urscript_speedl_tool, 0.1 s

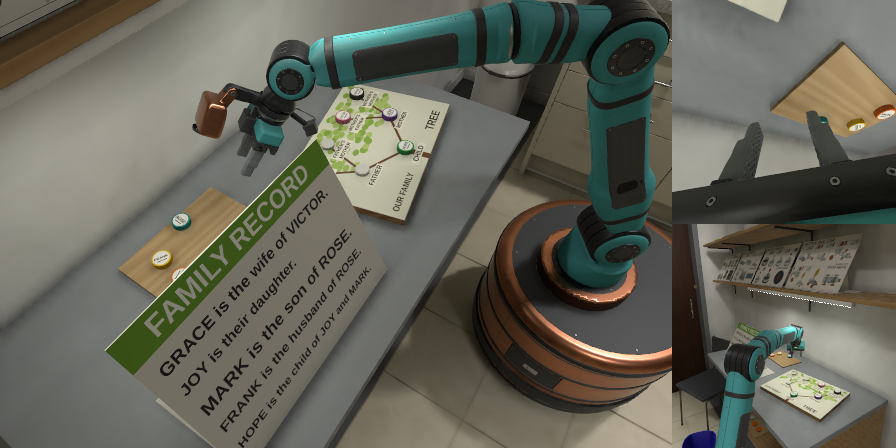R -201 665 683, -51 85 -13, 25 1 -97, 49. Base. Camera 763, -2 79 61, 100 2 0

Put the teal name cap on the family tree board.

speedl(in_tool([-0.177, 0.067, 0.134, -0.09, 0.01, -0.16]), a=5)
rq_move(142)
set_base([0.000, 0.000, 0.00])
